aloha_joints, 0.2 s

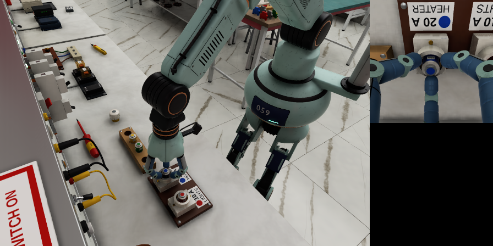R joints 8 43 84 1 46 -51, 556 -80 66, -1 0 -100, 74 67 -1, 26, tips 0 -22 146, 18 11 146, -18 10 146. Torso joints 278. Base. Camera 856 199 607, -60 -45 -67, -64 77 5
[0.135, 0.751, 1.459, 0.017, 0.805, -0.882, 0.19, 0.000, -0.022, 0.146, 0.018, 0.011, 0.146, -0.018, 0.010, 0.146, 0.278, 0.000, 0.000, 0.000]

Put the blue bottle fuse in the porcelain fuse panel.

[0.135, 0.737, 1.460, 0.017, 0.818, -0.881, 0.32, 0.000, -0.031, 0.146, 0.026, 0.016, 0.146, -0.029, 0.016, 0.146, 0.278, 0.000, 0.000, 0.000]
